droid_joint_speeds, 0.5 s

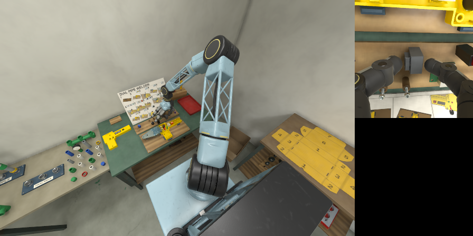R joints 44 53 41 107 -41 38 -74, 678 -114 40, -1 14 -99, -5 99 14, 32, tips 0 -29 176, 30 122 160, 0 26 177, -30 125 157. Torso joints 539. Base. Camera 6 164 875, 55 -32 -77, -51 -86 0

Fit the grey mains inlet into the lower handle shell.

[0.00, 0.00, 0.00, 0.00, 0.00, 0.00, 0.00, 0.94, 0.000, 0.016, -0.001, 0.000, 0.000, 0.000, 0.000, -0.015, 0.000, 0.000, 0.000, 0.000, 0.000, 0.000, 0.000, 0.000]
